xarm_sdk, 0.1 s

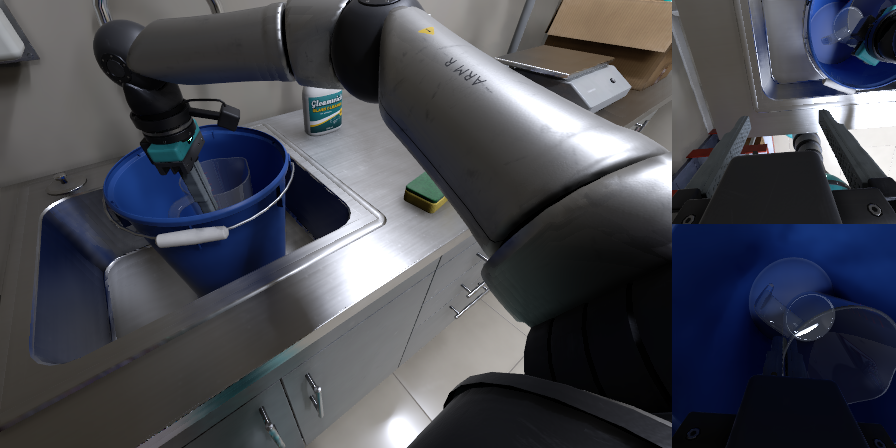R 504 -89 938, 4 -7 -100, 83 -55 7, 3. L 420 93 1193, 0 0 -100, 0 -100 0, 80. Camera 78 -48 1246, 59 -42 -68, -58 -81 0
right.set_servo_cartesian([504.4, -88.6, 938.2, 176.0, 2.2, 56.6])
right.set_gripper_position(32)
left.set_servo_cartesian([419.5, 92.6, 1193.3, 180.0, 0.0, 0.0])
left.set_gripper_position(850)

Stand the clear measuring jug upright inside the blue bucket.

right.set_servo_cartesian([504.9, -88.2, 899.6, 175.8, 2.1, 56.5])
right.set_gripper_position(0)
left.set_servo_cartesian([419.4, 92.6, 1193.4, 180.0, -0.1, 0.0])
